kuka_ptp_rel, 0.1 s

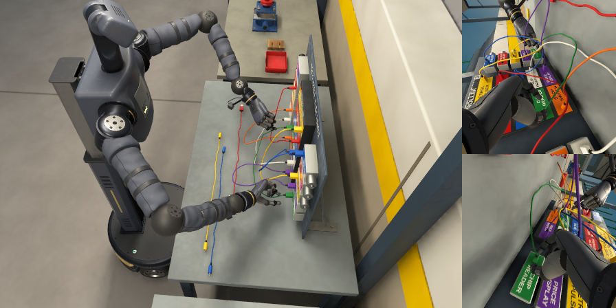R joints 70 56 -111 92 -76 -15 78, 622 -240 76, 90 -7 -44, 6 100 -6, 14, tips 15 27 124, 15 68 125, 6 43 74, -10 40 66, -21 39 59. L joints 93 38 -125 100 -19 -17 48, 628 83 154, 82 -2 -58, 2 100 -1, 14, tips 15 -27 124, 15 -67 125, 7 -43 74, -10 -40 66, -21 -39 59. Torso joints 743. Base. Camera 435 -960 1260, 0 62 -78, 100 -1 0

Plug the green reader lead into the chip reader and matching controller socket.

R: GRIP(11.7)
L: GRIP(13.5)
